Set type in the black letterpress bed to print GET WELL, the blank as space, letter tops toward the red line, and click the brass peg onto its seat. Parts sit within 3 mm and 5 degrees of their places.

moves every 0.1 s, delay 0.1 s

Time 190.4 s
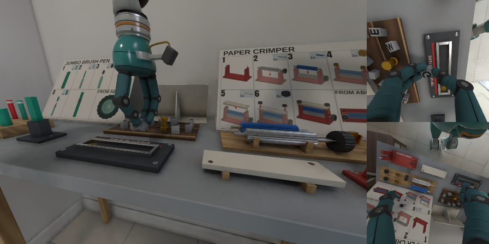C515 R539451288501600500401501487126t500425646i512574647m488574647e605413262 L478514312500600501460501409012t500515645i512490644m488483647e407448290

L511504478499509500500
L506507488499505499500
L502509495
L500508499t500494498i500501500m500511496
L500505500
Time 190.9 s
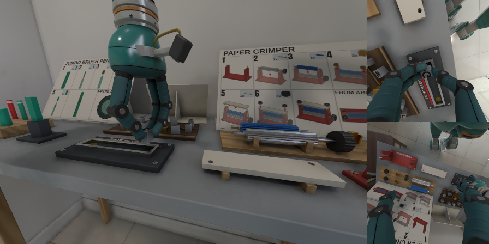C515 R539451288501600500401501487126t500425646i512574647m488574647e605413262 L483517301500600501447501415012t500515645i512490644m488483647e409449291

hold
hold
hold
L499500500502501500500
L498501500505502499500
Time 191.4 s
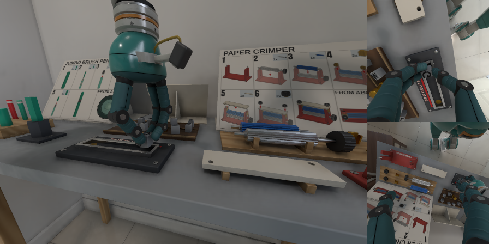C515 R539451288501600500401501487126t500425646i512574647m488574647e605413262 L483519301501600501447501416011t500515645i512491644m488483647e409450291

L498503500505501499500e496495497
L500504499503500500500
L502504500
L502504500
L502504499
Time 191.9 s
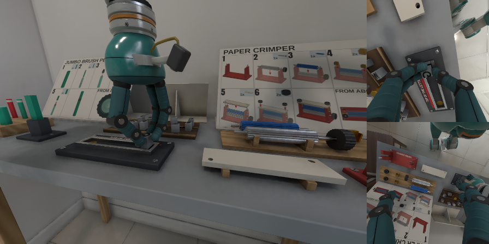C515 R540451288501600500401501487126t500425646i512574647m488574647e605414262 L483521300501600507446506416011t500515645i512491644m488483647e410450290

L502502499
L502501500
L501500500
hold
hold
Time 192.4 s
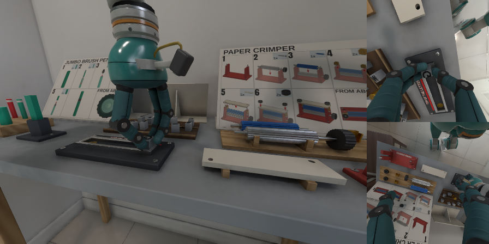C515 R539451288501600500401501487126t500425646i512574647m488574647e605414262 L484522300501600507446506416012t500515645i512491644m488483647e410450290

L500499500t500497499m500505498
L500498500t500499500m500501500
L500495500t500501500i500498500m500499500
L500491500500501500500t500503500i500497500m500497500
L501488502500505500500t500504499i500495500m500496499
L503487505500510500500t500505500i500492501
